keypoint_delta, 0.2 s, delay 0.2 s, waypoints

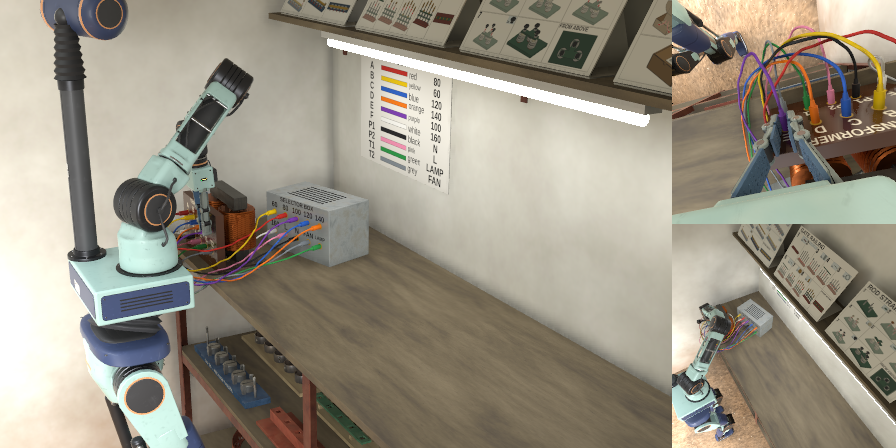R -373 837 2508, 7 100 3, -47 0 88, 12. Base. Camera 966, 0 31 95, 100 1 0

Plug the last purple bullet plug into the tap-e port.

R499500500509500490499500510 B500500500
